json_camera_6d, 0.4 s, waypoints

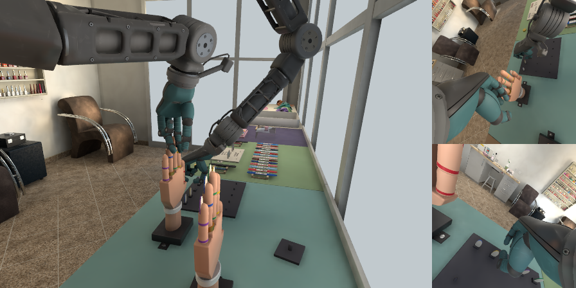R -84 132 856, -9 95 30, -96 -16 22, 6, tips 17 32 106, 18 62 108, 6 43 74, -10 41 66. L -78 5 559, 7 100 -5, 57 -8 -82, 22, tips 15 -28 124, 24 -66 125, 6 -66 125, -10 -40 66. Camera 425, 2 -96 -28
{"right": {"position": [-0.084, 0.132, 0.856], "rotation": [-0.258, 0.264, -0.929, -0.962, -0.162, 0.221], "gripper": 0.006, "thumb": [0.017, 0.032, 0.106], "index": [0.018, 0.062, 0.108], "middle": [0.006, 0.043, 0.074], "ring": [-0.010, 0.041, 0.066]}, "left": {"position": [-0.078, 0.005, 0.559], "rotation": [0.821, -0.035, 0.569, 0.565, -0.079, -0.821], "gripper": 0.022, "thumb": [0.015, -0.028, 0.124], "index": [0.024, -0.066, 0.125], "middle": [0.006, -0.066, 0.125], "ring": [-0.010, -0.040, 0.066]}}

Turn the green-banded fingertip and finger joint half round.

{"right": {"position": [-0.085, 0.132, 0.856], "rotation": [-0.258, 0.264, -0.929, -0.962, -0.163, 0.220], "gripper": 0.006, "thumb": [0.017, 0.032, 0.106], "index": [0.018, 0.062, 0.108], "middle": [0.006, 0.043, 0.075], "ring": [-0.010, 0.041, 0.066]}, "left": {"position": [-0.103, -0.041, 0.593], "rotation": [0.456, -0.250, 0.855, 0.889, 0.085, -0.449], "gripper": 0.022, "thumb": [0.015, -0.028, 0.124], "index": [0.024, -0.065, 0.125], "middle": [0.006, -0.066, 0.125], "ring": [-0.010, -0.040, 0.066]}}
